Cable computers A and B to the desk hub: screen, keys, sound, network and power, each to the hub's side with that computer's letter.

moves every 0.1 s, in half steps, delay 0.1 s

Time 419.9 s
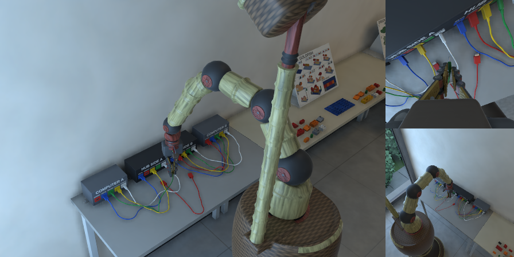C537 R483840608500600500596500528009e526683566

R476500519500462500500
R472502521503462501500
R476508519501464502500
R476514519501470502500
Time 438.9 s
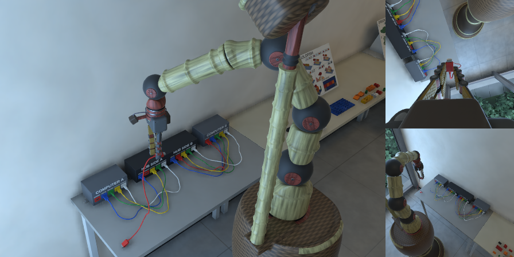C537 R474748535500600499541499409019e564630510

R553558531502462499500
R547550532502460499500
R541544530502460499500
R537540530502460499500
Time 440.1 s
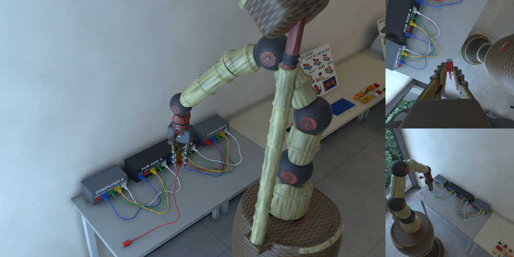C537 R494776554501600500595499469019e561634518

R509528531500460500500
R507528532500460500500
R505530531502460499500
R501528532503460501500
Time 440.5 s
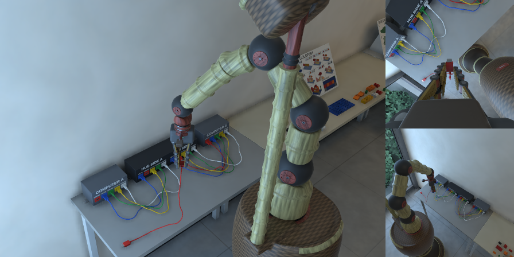C537 R495783560500600499600500496019e557637523

R498528531502460499500
R495528533500460500500
R493530534500460500500
R493532534501460502500
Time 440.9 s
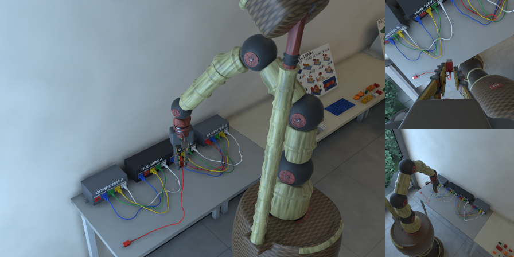C537 R494789567501600500597499524019e552641529

R490534533501460502500
R487536534503460501500
R479540537502462499500
R474544540500462500500
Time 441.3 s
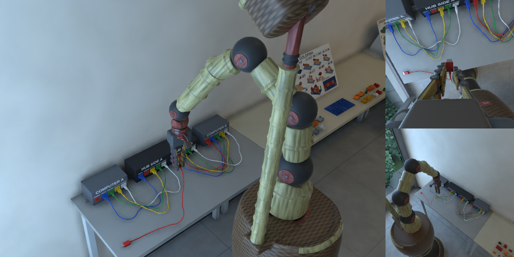C537 R491797574500600500586500550019e546646535

R466552543500460500500
R459560546501462502500
R449570548503470501500
R444576551501478502500
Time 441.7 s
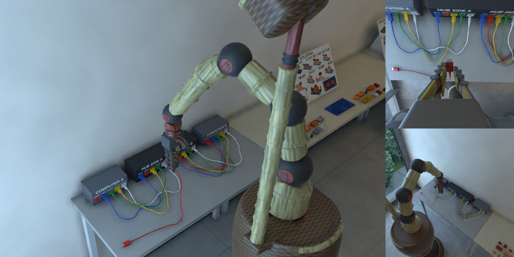C537 R484808582501600499570500572019e536656544

R439580551501492502500
R440580552502504504500
R440578552503518503500
R444576553503526503500
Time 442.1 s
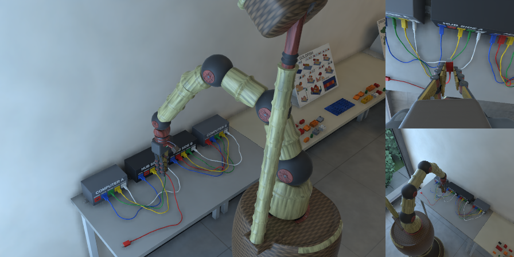C537 R472824593501600499564500577019e524672553

R451572548502526504500
R459564542502522504500
R472550532
R483534521
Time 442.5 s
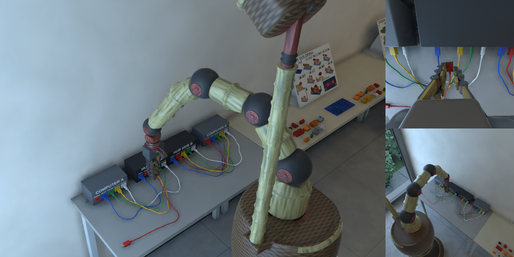C537 R462840603501600499575500566019e515689561

R491514510
R499502503
hold
hold
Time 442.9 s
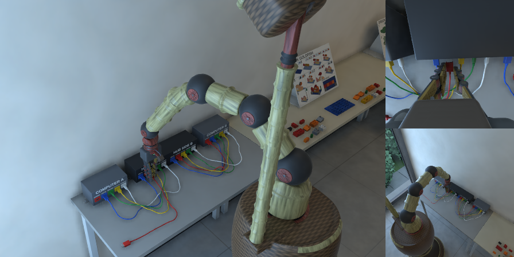C537 R459845606500600500576500565019e513695563

R502496499
hold
hold
R497496499
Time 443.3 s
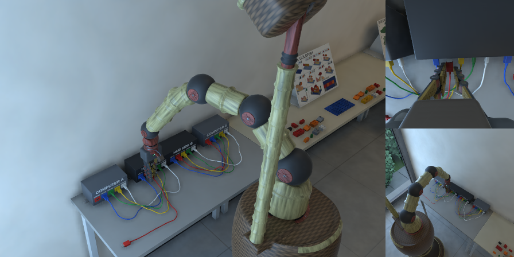C537 R459845605500600500576500565019e513695563

R496498500
hold
hold
hold
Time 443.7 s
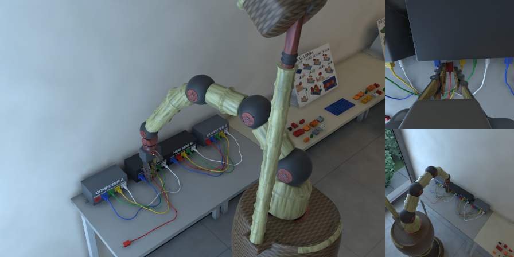C537 R458845605500600500576500565019e513696563

hold
R501494502
R499494507
R496496511
R494498511
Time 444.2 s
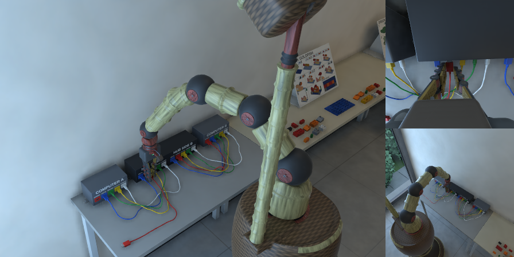C537 R458845606500600500576500565019e513696563

R491496510
R489494514
R483494521
R479492527
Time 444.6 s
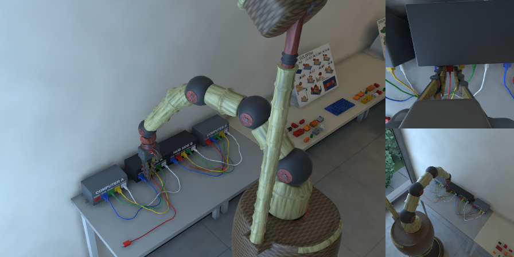C537 R456845608501600499576500565019e512698564

R481492526
R484494522
R493494510
R501496502
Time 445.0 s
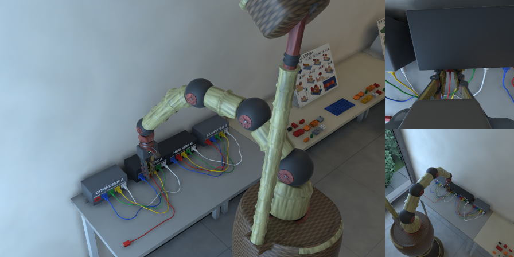C537 R455845609502600498576500565019e511700565

R503496497
R505496496
R505494496
hold
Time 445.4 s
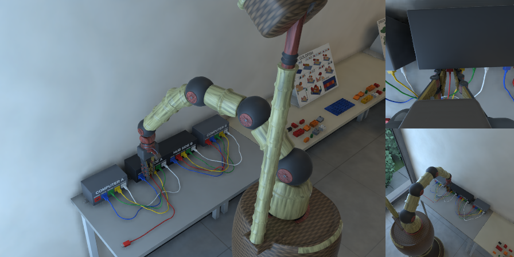C537 R455845609500600500576500565019e512698564

hold
R505494496500502500510
R505494496500502500506
hold
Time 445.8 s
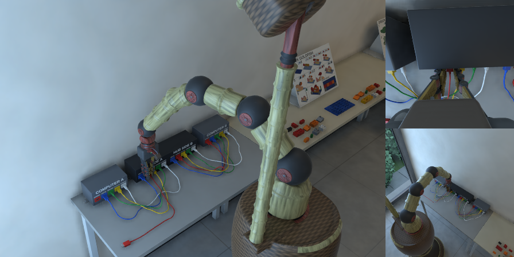C537 R455845609500600500576500564019e512698564

hold
hold
hold
R502488499500498500500
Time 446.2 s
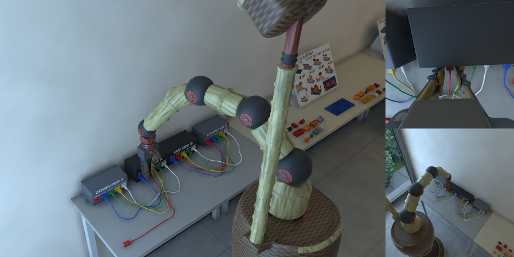C537 R456845608500600500577500564025e512697564

R501468493500494500500
R498452475500486500500
R494450450500474500500
R492464427500466500506
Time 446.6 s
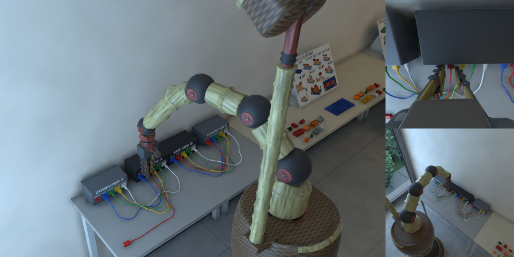C537 R455840607500600500574500567025e513693562

R488478418500462500500
R487490412500460500500
R488496409500460500500
R488496409500460500500
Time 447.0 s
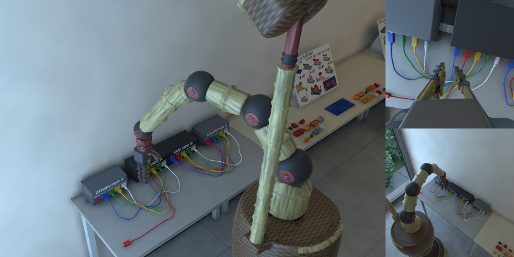C537 R453836591500600500555500584025e511686553

R491496410499460498500
R489496411497460499500
R488498409498460501500
R487498410498460501500
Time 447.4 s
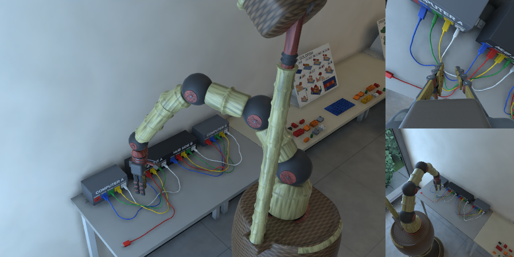C537 R450836573501600501529499596031e509683543

R488496409500460500500
R488496409500462500500
R488496409498462501500
R488496409498460501500
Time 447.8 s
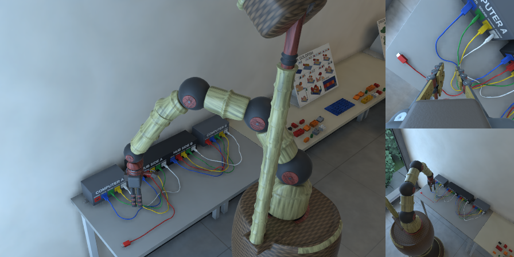C537 R447836555500600501502499600031e506681533

R488496409498460501500
R488498409500460500500
R489502411500460500500
R491506414500462500500
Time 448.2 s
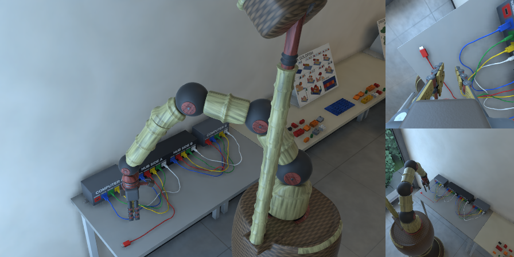C537 R444836537500600501474499597031e504680522

R491514419497464499500
R492518432497468499500
R494518446498474501500
R497510464499482503500
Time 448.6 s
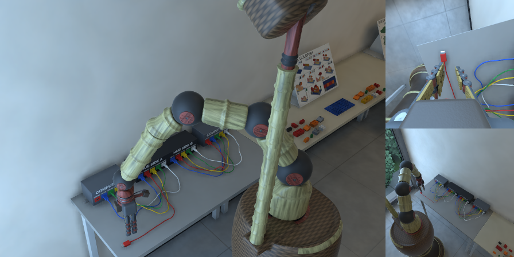C537 R442839521501600500451500587031e501683513

R501502482
hold
hold
R503496501500500500500
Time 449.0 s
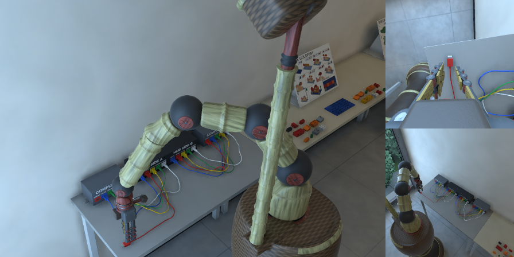C537 R441841516500600500444500583031e501684510

hold
hold
R503512501500502500500
R503528503500504500500
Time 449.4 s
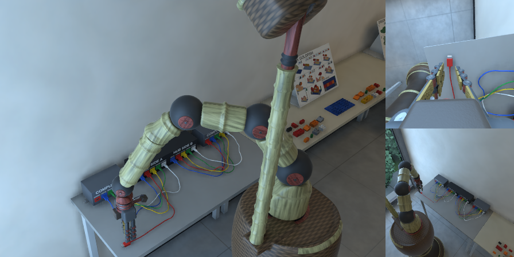C537 R441841516500600500444500583031e501684510

R504542505
R503542503
R504534500
R504522498
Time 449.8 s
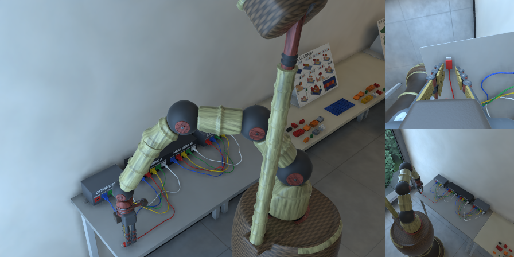C537 R441849517500600500445500584031e498690511

R502508499
hold
hold
R502496499500500500481
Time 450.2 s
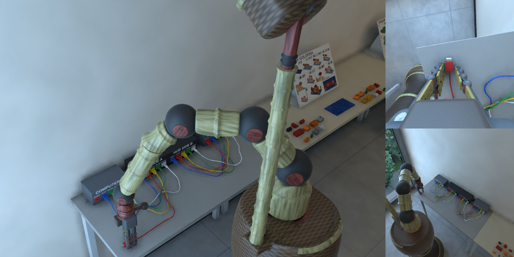C537 R442852517500600500445500584031e497692511

hold
hold
hold
hold
hold
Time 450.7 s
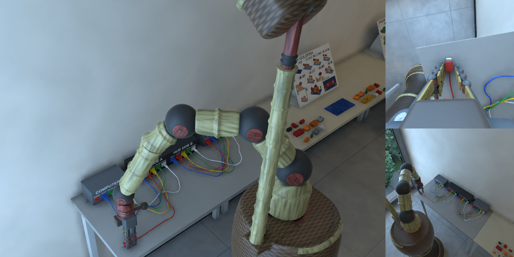C537 R442852517500600500445500584029e497692511

hold
hold
hold
R502496499500500500490
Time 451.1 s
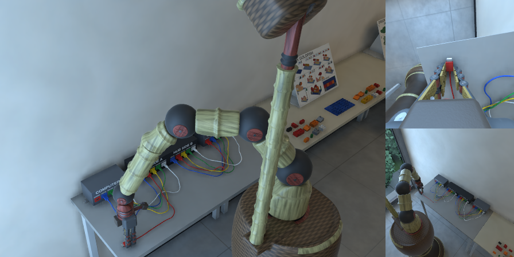C537 R442852517501600500445500584019e497692511

hold
hold
hold
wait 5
R504474505501504502500
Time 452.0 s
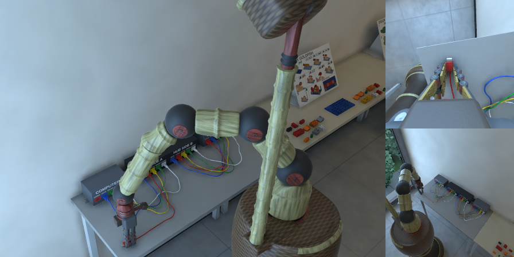C537 R442852517501600500445500584019e497693511

R506454508501510502500
R498446516498520501500
R493458525499532498500
R480474533499538498500
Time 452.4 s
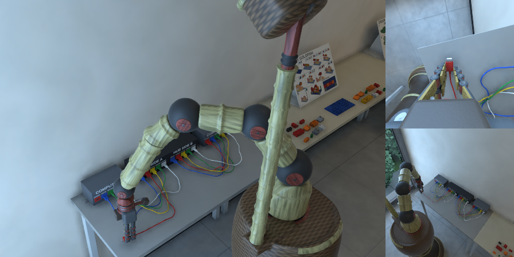C537 R441845519500600500454500589019e499687512

R473486538500540500500
R470494541500540500500
R468494542501542502500
R470494541501542502500
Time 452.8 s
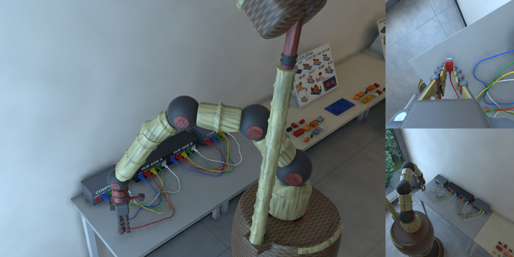C537 R435842527500600500480500598019e498688516

R470496541501540502500
R468494542501540502500
R468496542500540500500
R466496543500540500500
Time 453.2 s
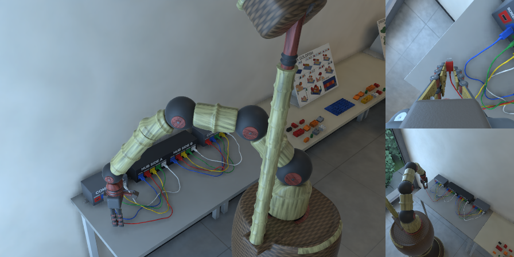C537 R429843535500600500509500600019e496692521

R466496543501540502500
R470496541501542502500
R469494540501542502500
R468494542501540502500
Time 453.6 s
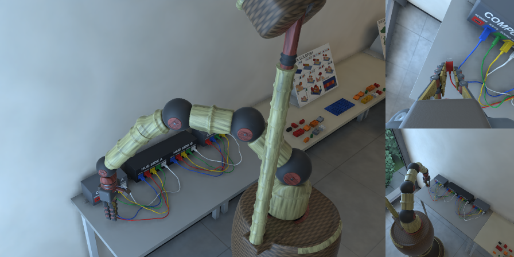C537 R421843544500600500537500593019e494696526

R466496543501540502500
R468496542500540500500
R468496542500540500500
R470498541501538502500
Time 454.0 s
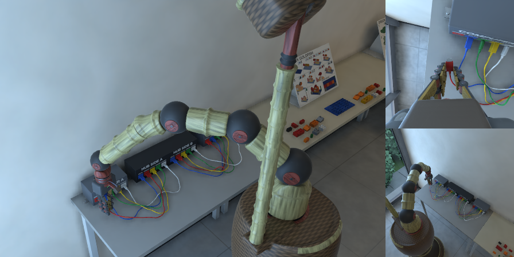C537 R414843552501600500561500579019e491702530

R471502539501532502500
R474508535501522502500
R478512529501514502500
R488510518
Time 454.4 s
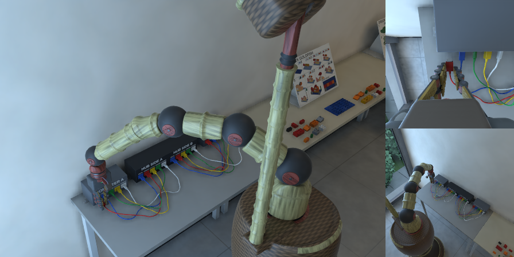C537 R408844560500600500575500566019e489710534

hold
hold
hold
hold
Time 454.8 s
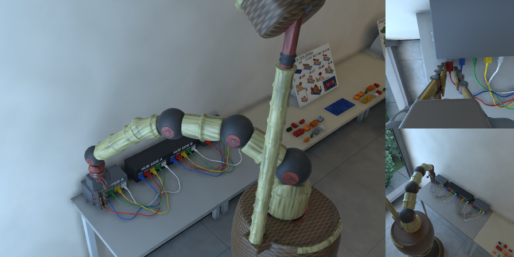C537 R407846562500600500577500564019e489713535

hold
R499496503
R498496505
R495496509
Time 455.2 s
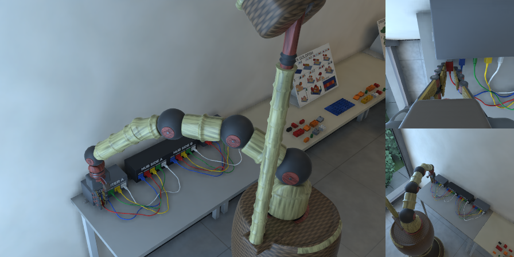C537 R406846562500600500577500564019e489713535

R494496511
R491496515
R489494516
R486492519
